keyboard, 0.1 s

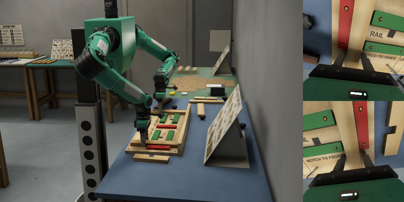R -55 646 1481, 1 100 0, -18 0 -98, 52. L 36 645 1953, -1 100 -8, -18 -8 -98, 52. Base. Camera 681, -1 29 96, 100 3 0

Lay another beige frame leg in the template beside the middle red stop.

R> d1 r8 s1 L> r2
